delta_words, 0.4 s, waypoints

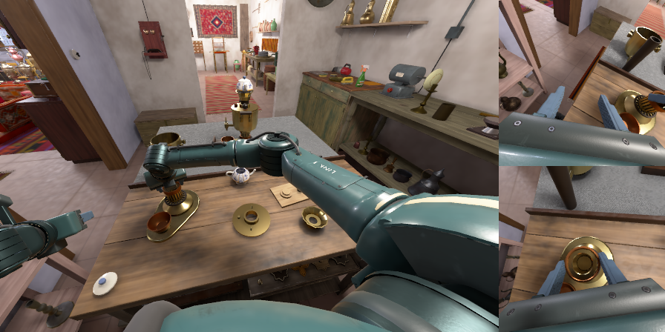R -286 430 434, -27 87 42, 85 0 53, 62. L -460 378 248, -41 61 67, 85 -1 53, 63. Base. Head -27 38. Camera 548, 0 62 79, 100 0 0

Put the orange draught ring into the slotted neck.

R down 4 close 10 L right 0 tipaway 0 B500500500 E500500
